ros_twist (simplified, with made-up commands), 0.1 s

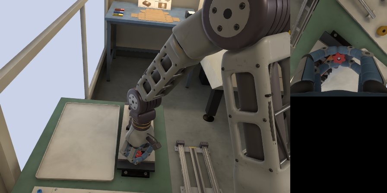R 530 -348 888, 0 0 -100, 77 64 0, 0, tips 19 -8 129, 18 5 130, -18 10 129, -18 -4 129. Base. Camera 577 201 1518, -7 -83 -56, -99 2 10

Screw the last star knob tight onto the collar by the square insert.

twist: {linear: {x: 0.000, y: 0.000, z: 0.000}, angular: {x: 0.00, y: 0.01, z: -2.14}}
gripper: {position: 0.000}
thumb: {thumb_x: 0.001, thumb_y: 0.008, thumb_z: -0.009}
index: {index_x: 0.000, index_y: -0.019, index_z: -0.017}
middle: {middle_x: 0.000, middle_y: -0.020, middle_z: -0.009}
ring: {ring_x: 0.000, ring_y: 0.009, ring_z: -0.019}
cmd_vel: {linear: {x: 0.000, y: 0.000}, angular: {z: 0.00}}
